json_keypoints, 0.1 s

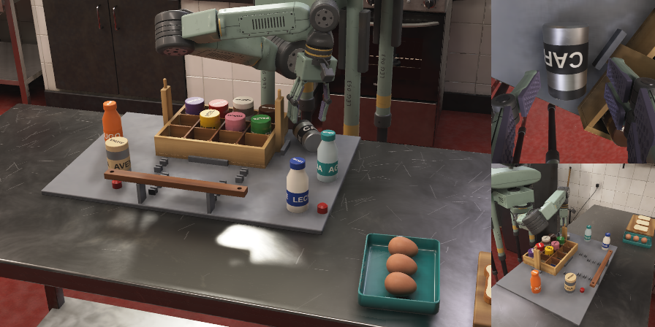R 428 172 974, 12 -10 -99, 74 -65 16, 66. Base. Camera 1924 971 1738, -74 -49 -47, -54 84 -3
{"arm": {"points": [413.3, 184.7, 1092.8, 396.2, 200.2, 967.5, 459.6, 144.5, 981.1]}, "base": [0.0, 0.0, 0.000]}

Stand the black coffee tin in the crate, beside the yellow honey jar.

{"arm": {"points": [413.8, 185.0, 1088.0, 396.6, 200.5, 962.8, 460.0, 144.7, 976.3]}, "base": [-0.1, 0.0, 0.000]}
